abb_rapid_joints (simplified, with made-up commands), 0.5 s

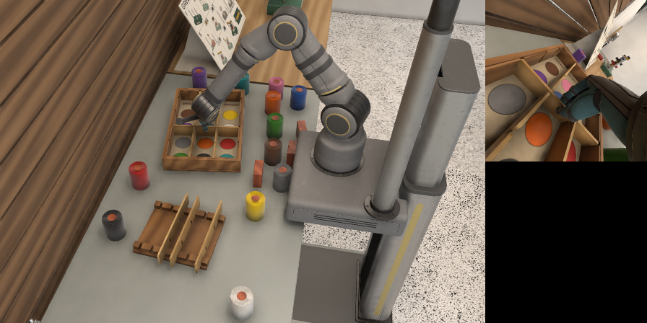R joints 20 34 21 114 104 -54 -46, 466 -118 847, 1 -8 -100, 22 -97 8, 2, tips 13 31 104, 18 46 105, 3 45 105. Torso joints 541. Base. Camera 138 1010 1878, 13 -69 -71, -98 -19 0
MoveAbsJ [19.6,34.1,21.4,114.3,104.1,-53.8,-46.0], v10, fine, tool0;
g_MoveTo 1.9;
Set_thumb [12.8,31.1,104.0];
Set_index [17.6,46.0,105.3];
Set_middle [2.7,45.3,105.1];
Set_torso [541.0];
Set_base [0.0,0.0,0.0];

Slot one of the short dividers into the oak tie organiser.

MoveAbsJ [19.2,24.6,26.5,118.6,108.9,-53.8,-53.7], v100, fine, tool0;
g_MoveTo 9.4;
Set_thumb [12.6,27.6,104.2];
Set_index [17.4,49.0,105.4];
Set_middle [2.6,48.6,105.3];
Set_base [0.1,0.1,0.0];
